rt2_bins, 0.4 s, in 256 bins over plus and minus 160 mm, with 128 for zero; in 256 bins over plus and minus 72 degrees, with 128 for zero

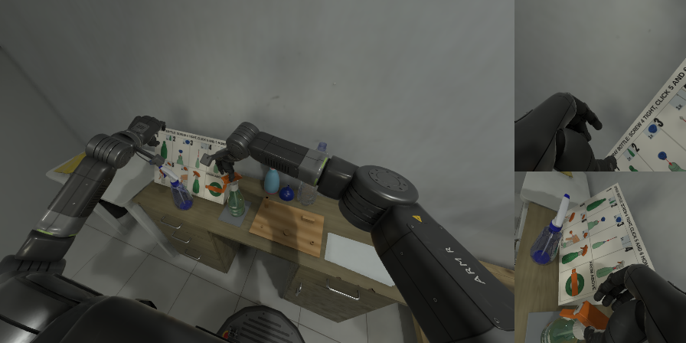R 466 266 250, 0 0 -100, 57 82 0, 36, tips 15 21 124, 21 72 125, 4 72 125, -13 72 122, -28 74 109. L 496 536 346, 58 41 -71, -80 11 -59, 25, tips 15 -19 124, 14 -76 125, 7 -43 74, -10 -40 66, -22 -39 59. Base. Head 17 43. Camera 76 29 689, 69 22 -69, 30 -95 0

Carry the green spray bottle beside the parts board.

0 128 128 119 128 128 128 210 129 143 125 128 120 126 128 122 127 128 128 128 128 128 128 128 128 128 128 128 128 189 128 128 128 128 128 128 128 128 128 128 128 128 128 128 128 128 128 128 128 128
